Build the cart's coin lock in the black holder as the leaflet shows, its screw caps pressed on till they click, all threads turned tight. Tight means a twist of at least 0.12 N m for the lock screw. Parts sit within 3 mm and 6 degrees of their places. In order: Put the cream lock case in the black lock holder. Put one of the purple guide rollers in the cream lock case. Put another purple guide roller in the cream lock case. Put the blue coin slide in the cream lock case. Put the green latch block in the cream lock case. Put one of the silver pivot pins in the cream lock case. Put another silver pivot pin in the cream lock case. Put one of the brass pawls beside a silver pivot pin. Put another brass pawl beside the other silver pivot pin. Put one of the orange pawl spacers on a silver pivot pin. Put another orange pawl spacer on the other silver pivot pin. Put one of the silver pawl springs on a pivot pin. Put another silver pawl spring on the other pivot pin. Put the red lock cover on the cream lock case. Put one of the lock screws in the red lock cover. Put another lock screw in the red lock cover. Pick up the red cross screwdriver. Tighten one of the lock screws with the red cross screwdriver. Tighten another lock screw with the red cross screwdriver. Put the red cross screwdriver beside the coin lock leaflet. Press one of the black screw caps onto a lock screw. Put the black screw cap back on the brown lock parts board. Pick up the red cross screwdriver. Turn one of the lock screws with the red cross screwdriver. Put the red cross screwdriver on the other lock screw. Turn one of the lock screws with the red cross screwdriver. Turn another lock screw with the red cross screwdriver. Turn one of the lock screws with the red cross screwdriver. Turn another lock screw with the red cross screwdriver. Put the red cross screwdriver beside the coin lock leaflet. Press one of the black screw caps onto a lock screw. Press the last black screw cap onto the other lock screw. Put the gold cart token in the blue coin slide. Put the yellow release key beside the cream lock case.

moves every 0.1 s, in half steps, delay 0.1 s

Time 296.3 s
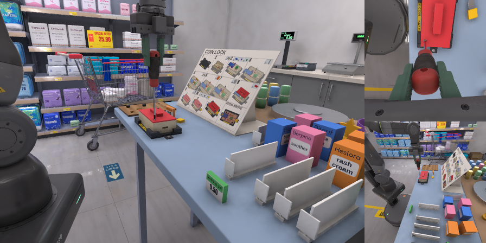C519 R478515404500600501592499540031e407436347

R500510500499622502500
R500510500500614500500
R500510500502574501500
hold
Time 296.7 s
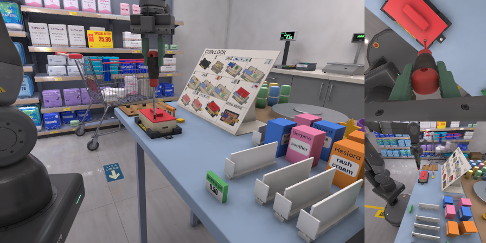C519 R478515404501600501592499461031e407436347

R500510500
hold
R500508500
R500498500499500502500
R500490500499488502500
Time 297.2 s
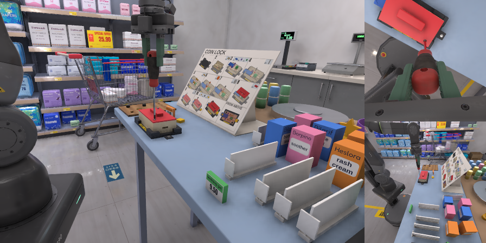C519 R478515404501600501590499456031e407436347

R498490499500448500500
R498496499502404501500
R498502499500384500500
R500502500500380500500
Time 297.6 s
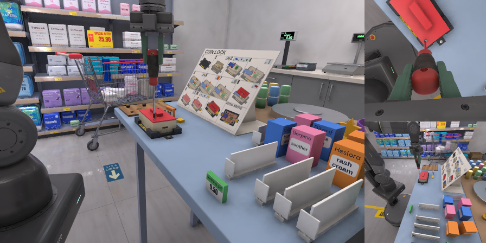C519 R478514404500600501599500514031e407436347

R499500498500378500500
R499498498500378500500
R499500498500380500500
R501500498500380500500
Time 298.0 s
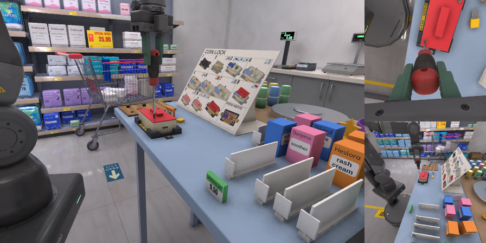C519 R477514404499600501552500586031e407436348

R501500498500378500500
R501500498500378500500
R499500498500378500500
R499500498500380500500
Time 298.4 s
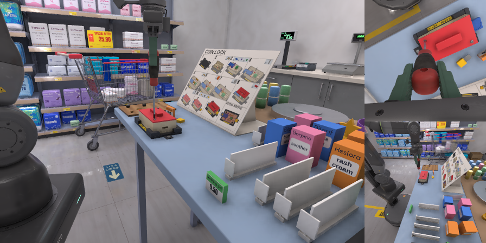C519 R477514404499600500465500594031e407436348

R501500498500380500500
R501500498500378500500
R501500498500378500500
R501500498500378500500
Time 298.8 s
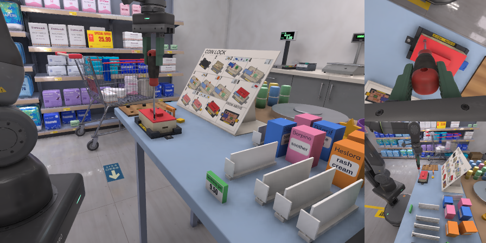C519 R478515403499600499405500532031e407436348

R501500498500378500500
R501500498500380500500
R500498500500380500500
R500498500500378500500
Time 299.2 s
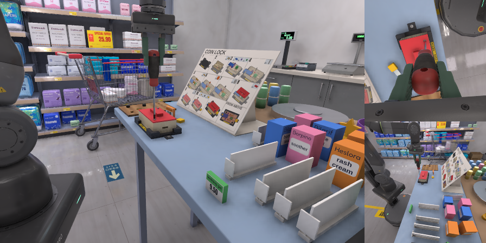C519 R478515403500600499416499446031e407436348

R500500500500378500500
R500502500500388500500
R500506500
R501510498500502500500
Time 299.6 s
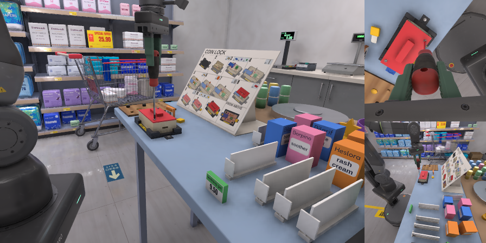C519 R478515404501600499472499404031e407436348

R501512498502558501500
R501512498500594500500
R501510498500610500500
R499510498500614500500
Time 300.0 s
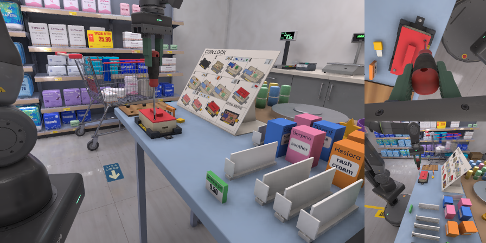C519 R478515403501600499425500434031e407436348

R499510498500614500500
R500510500499614502500
R500510500499616502500
R500510500499616502500
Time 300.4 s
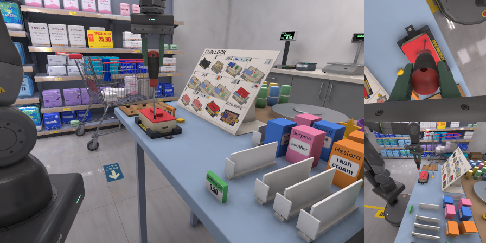C519 R478515403500600499401500511031e407436348

R498510499499614502500
R498510499499614502500
R498510499499614502500
R498510499499616502500
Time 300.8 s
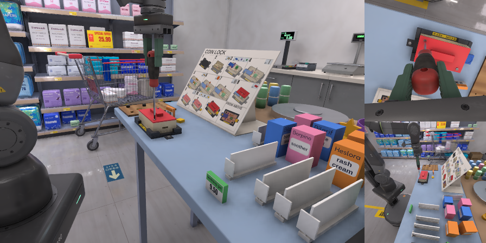C519 R477515403499600500440500580031e407436348

R500510500499616502500
R500510500499616502500
R500510500499616502500
R498510499499608502500
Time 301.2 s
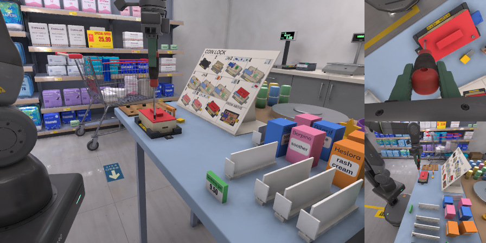C519 R477515404499600500518500598031e407436348

R498510499499570502500
R500510500499530502500
R501510498
hold
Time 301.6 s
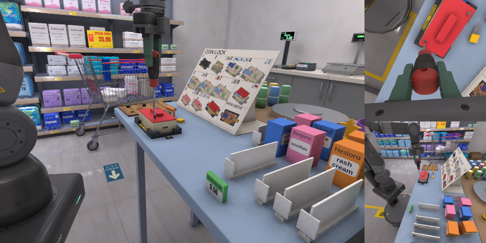C519 R477515404499600501545500589031e407436348

R501510498500504500500
R499510498500496500500
R498508499500490500500
R500506500499490502500
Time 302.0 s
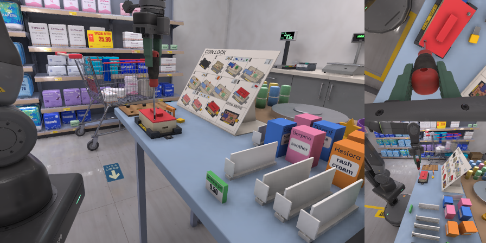C519 R477515404500600501542499591031e407436347

R500502500499496502500
R501498498
R499492498
R501478498
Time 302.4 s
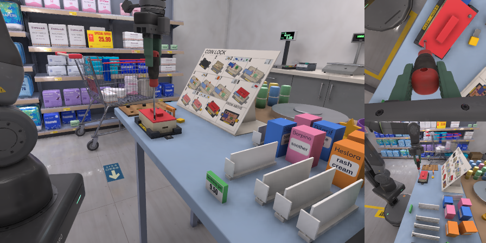C519 R477515404499600501540500592031e407436347

R501468502500496500500
R515470514501480504500
R527478530502460509500
R542490544503436513500
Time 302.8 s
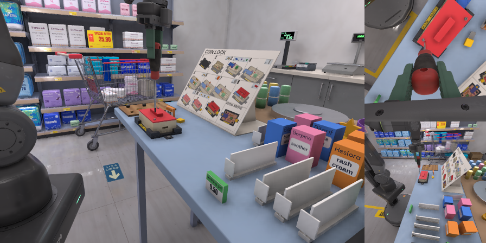C519 R480509407496600501526500597031e410436351

R548494552502416517500
R550498553499406518500
R547500550495402519500
R541500546491402518500
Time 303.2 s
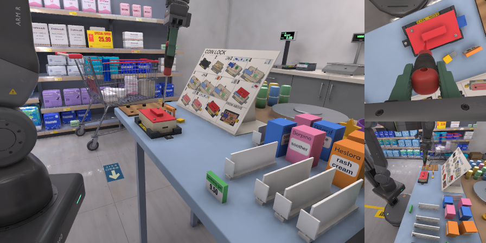C519 R490508418483598493461500592031e426440368

R540500544490402516500
R540500542486402513500
R539500541485402510500
R540502544481402507500
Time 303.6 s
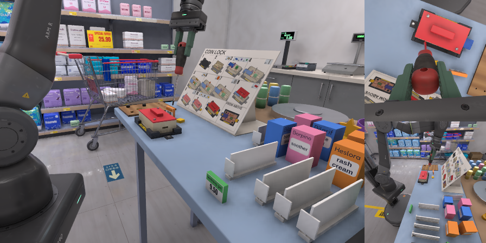C519 R499508428486595471410500543031e437448385

R542504544480402505500
R540512544481408501500
R535524538484416498500
R526542528486428496500
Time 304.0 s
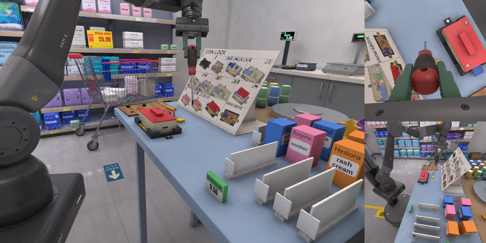C519 R508511438510589456403500477031e439454396

R518560517491440495500
R508576508495464497500
R500582500
R499570498
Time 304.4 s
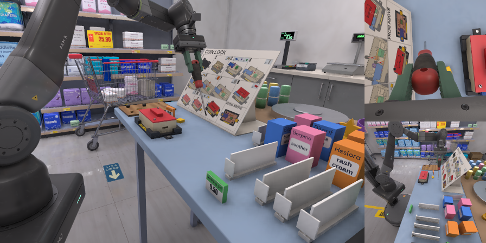C519 R511527440525586456413500451031e438455399

R499546498
R499522498
hold
hold
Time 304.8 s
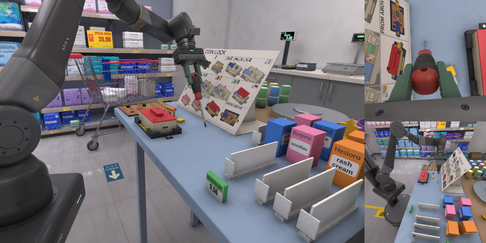C519 R511533441525586456413500451031e439456400

hold
R492510508507500504500
R486522521512500508500
R481530530518500511500
R479532532520500512500
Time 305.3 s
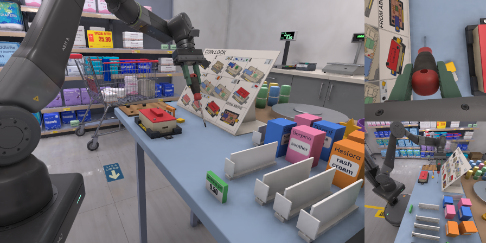C519 R509536444522589460413500451032e439457401

R479534532522500512500
R479538534524500513500
R479542534525500513500
R479546532525500513500
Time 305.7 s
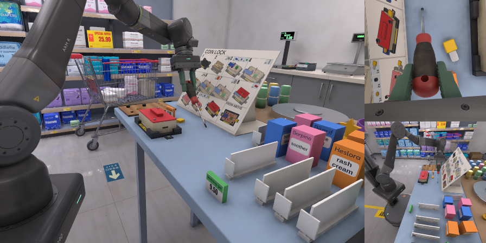C519 R505544451514596474413500451032e439457401

R480550530525500513500
R483552526525500515500
R486550523525500515500
R487550517524500513500
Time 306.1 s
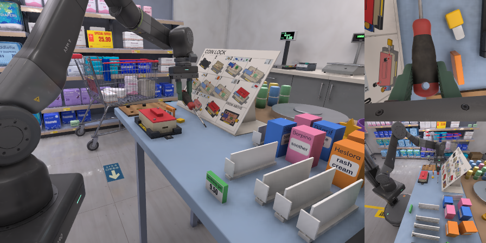C519 R501555458505600491413500451032e441458402

R491548512514500508500
R492544508
R494538507502500501500
R495532505
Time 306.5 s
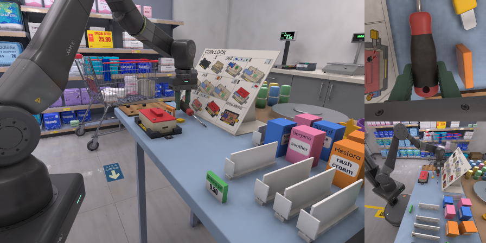C519 R499565461500600499413500451032e443461404

R498518501504500501500
hold
hold
hold
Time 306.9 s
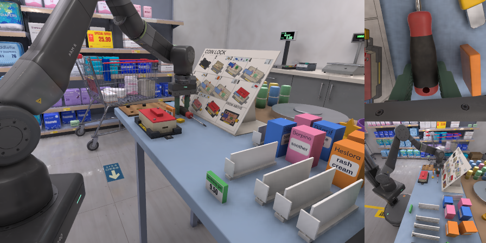C519 R499568461500600500413500451031e443461405

R499500498500500500512
hold
R499500498
hold
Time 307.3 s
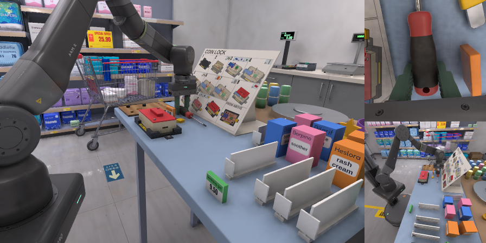C519 R499569461500600500413500451043e443462405

hold
hold
R499488498
R499468498
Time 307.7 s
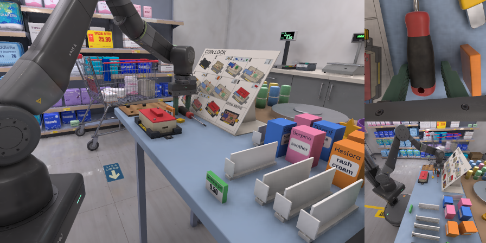C519 R499569461500600500413500451043e443461405

R497448497
R492438500
R474442505
R444456510
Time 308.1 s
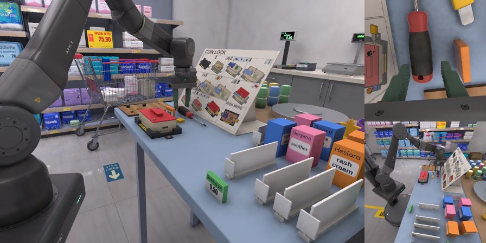C519 R498558461500600500413500451043e440457401

R415474514
R397488520
R390496522500502500500
R386498523
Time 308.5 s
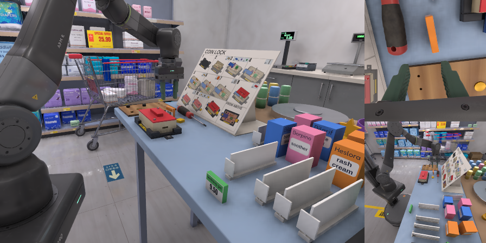C519 R480553465500600500413500451043e429452399

R386498523500502500500
R388498522
R390502522
R395506521501502502500
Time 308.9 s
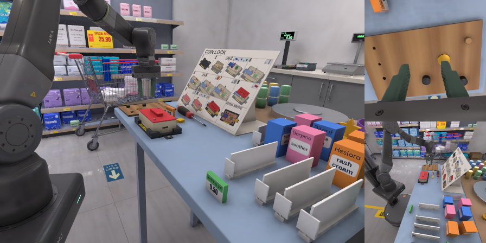C519 R456553471501600500412501452043e418450398

R415512516
R444520510
R472520505
hold
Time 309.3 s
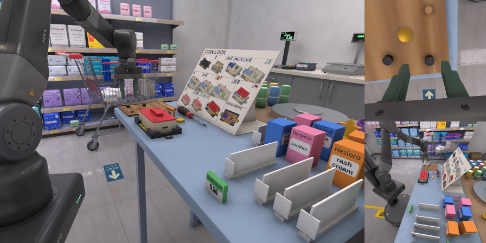C519 R440557474500600500412500453043e413450399

R499502498
R501500498500500500500
hold
R501508498500500500486
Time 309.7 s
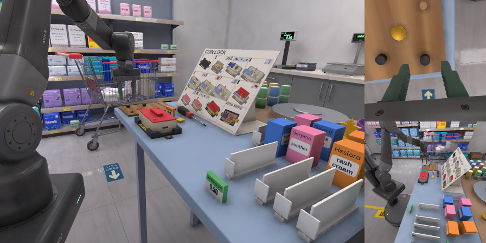C519 R439558474500600500412500453043e413450400

R501526498
R501538498
R501538498
R501526498
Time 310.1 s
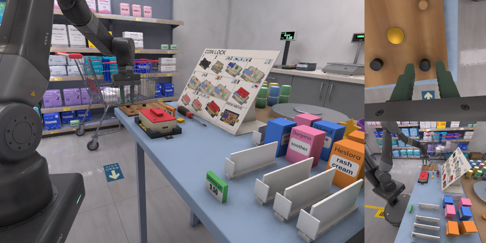C519 R439564474500600500412500453029e413452403

R501512498
hold
hold
R501498498500500500471
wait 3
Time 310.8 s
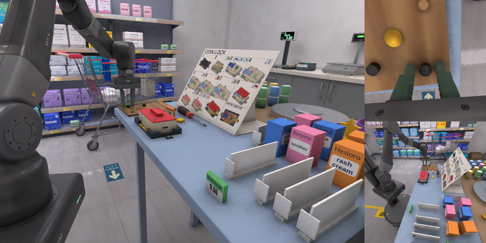C519 R439566474500600500412500453029e413453404

hold
hold
R499496498
R499482498
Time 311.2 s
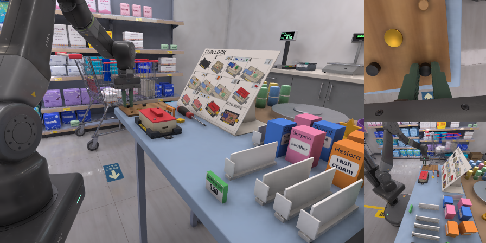C519 R439566474500600500412500453016e413453404

R501464496
R509446490
R520436480
R535442464
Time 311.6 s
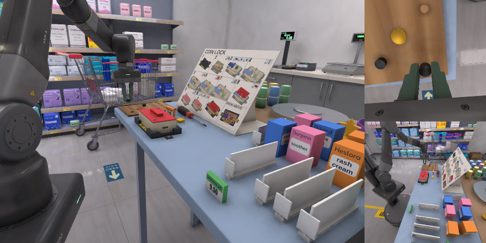C519 R441556472500600500412500453016e413449398

R549458449498502499500
R562478438
R568490431
R571496428
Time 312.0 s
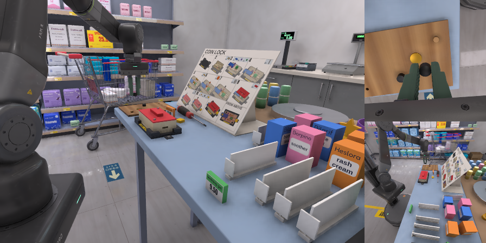C519 R454550460500600500411500454016e417445389

R570498426
R569500428
R569500429
R563498436
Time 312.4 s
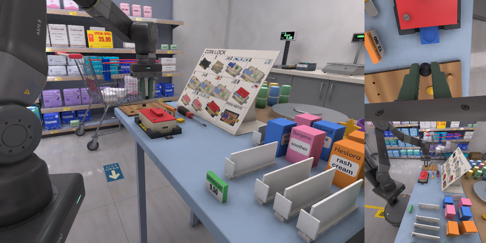C519 R468550445500600500411500454016e422443381

R551498448
R532502465
R516506479
R506504491
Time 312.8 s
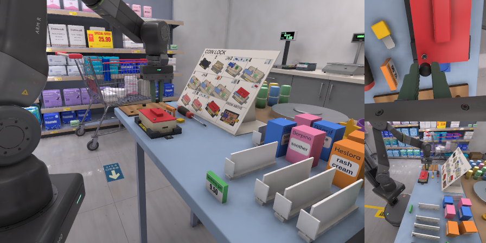C519 R476551437500600499411500454016e424443379

hold
hold
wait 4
R500506494
R501514490502500501500
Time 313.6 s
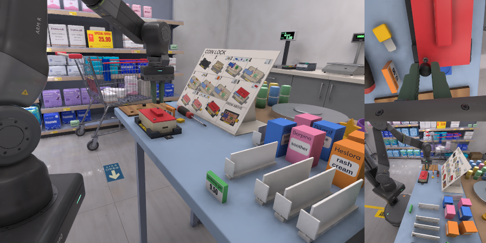C519 R477551437500600499411500454016e424443379

R501516490
R500512494
R501510498
R501508498
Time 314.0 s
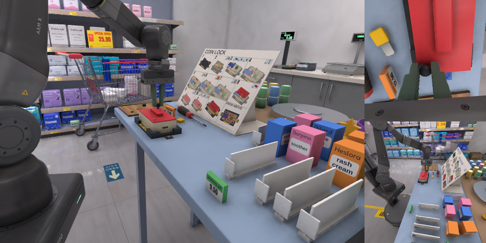C519 R477554436500600500411500454016e425443380

hold
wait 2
R499500498500500500510
R499500498500500500507
hold
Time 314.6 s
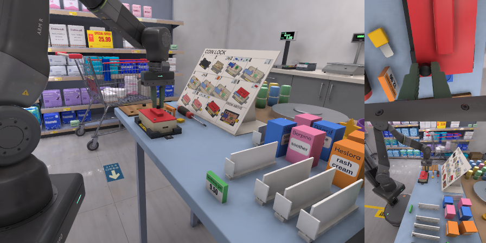C519 R477555436500600500411500454016e425443380

hold
hold
hold
R500494500
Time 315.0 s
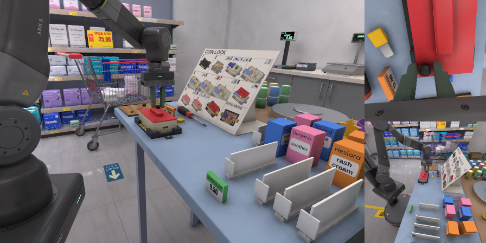C519 R477555436500600500411500454023e425443380

R500488500
R499484498
R499484498
R501488498
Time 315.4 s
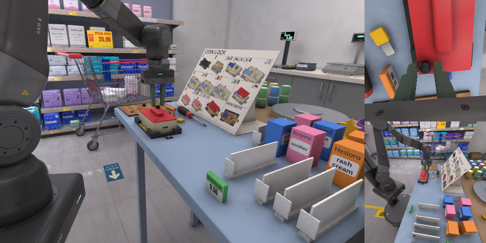C519 R477553436500600500411500454023e425443379

hold
hold
R499498498
hold
hold
R499498498500500500477
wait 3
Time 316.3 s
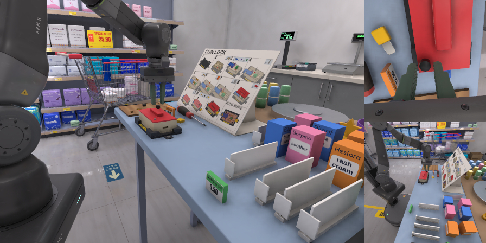C519 R477552436500600500411500454023e424443379

hold
hold
R501500498
R501502498
R501504498
